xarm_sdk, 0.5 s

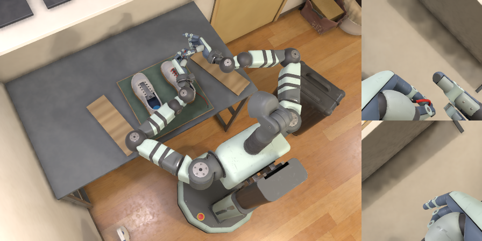R 570 -20 1132, 47 88 0, 88 -47 0, 60, tips 13 -10 103, 13 89 104, 5 37 62, -8 34 55. L 565 -23 1088, 51 -85 12, -86 -51 1, 0, tips 12 -35 105, 14 -43 105, 5 -37 56, -8 -35 50. Base. Camera -35 455 2260, 26 -23 -94, -52 -85 6
right.set_servo_cartesian([570.2, -20.2, 1132.1, 160.6, -89.9, 81.1])
right.set_gripper_position(637)
right.move_thumb(13.0, -10.2, 103.4)
right.move_index(13.2, 88.8, 103.8)
right.move_middle(5.5, 36.9, 62.1)
right.move_ring(-8.4, 34.1, 55.3)
left.set_servo_cartesian([564.5, -23.0, 1087.7, 4.5, -83.0, 116.2])
left.set_gripper_position(0)
left.move_thumb(12.4, -35.1, 104.6)
left.move_index(14.0, -42.6, 105.2)
left.move_middle(5.3, -36.5, 56.3)
left.move_ring(-8.2, -34.7, 50.0)
base.move(0.0, 0.0, 0.0)

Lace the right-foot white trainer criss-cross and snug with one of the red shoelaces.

right.set_servo_cartesian([558.0, -49.4, 1126.4, 127.0, -87.0, 116.9])
right.set_gripper_position(433)
right.move_thumb(12.5, 2.5, 104.4)
right.move_index(12.6, 70.7, 105.3)
right.move_middle(5.5, 36.6, 61.8)
right.move_ring(-8.4, 34.3, 54.9)
left.set_servo_cartesian([579.2, -1.9, 1078.2, -47.1, -86.9, 166.2])
left.set_gripper_position(4)
left.move_thumb(12.9, -41.5, 102.0)
left.move_index(14.8, -36.2, 102.8)
left.move_middle(5.3, -36.5, 56.9)
left.move_ring(-8.2, -34.3, 50.1)
base.move(0.0, 0.1, 0.0)
